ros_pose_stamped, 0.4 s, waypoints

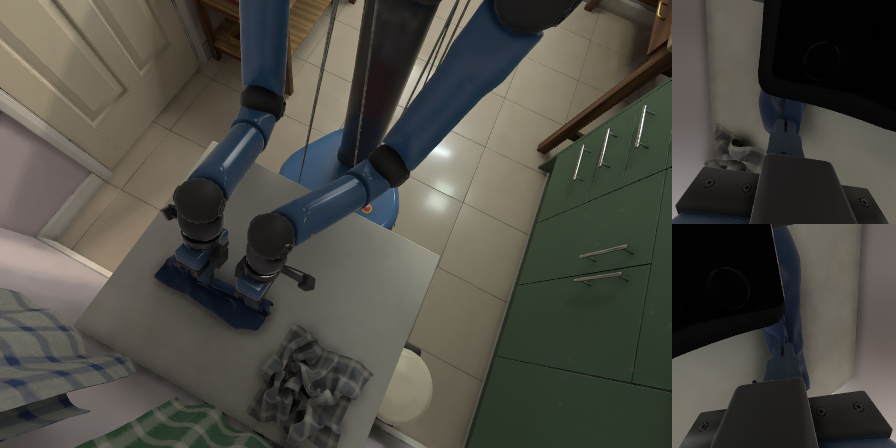R 627 -102 835, 47 3 -88, 88 0 47, 2. L 625 16 836, 47 -4 -88, -88 0 -47, 1. Base. Camera 605 140 1521, -30 -6 -95, -45 89 8
right_pose: {position: {x: 0.6272, y: -0.1020, z: 0.8354}, orientation: {x: 0.685, y: 0.687, z: 0.184, w: 0.162}}
right_gripper: {position: 0.0017}
left_pose: {position: {x: 0.6246, y: 0.0160, z: 0.8360}, orientation: {x: -0.682, y: 0.690, z: -0.184, w: 0.159}}
left_gripper: {position: 0.0014}
base: {forward: 0.0000, left: 0.0000, turn_left: 0.000}

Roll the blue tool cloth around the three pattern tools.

right_pose: {position: {x: 0.6530, y: -0.1030, z: 0.8347}, orientation: {x: 0.679, y: 0.682, z: 0.204, w: 0.181}}
right_gripper: {position: 0.0000}
left_pose: {position: {x: 0.6463, y: 0.0169, z: 0.8340}, orientation: {x: -0.676, y: 0.685, z: -0.204, w: 0.180}}
left_gripper: {position: 0.0007}
base: {forward: -0.0001, left: 0.0000, turn_left: 0.000}
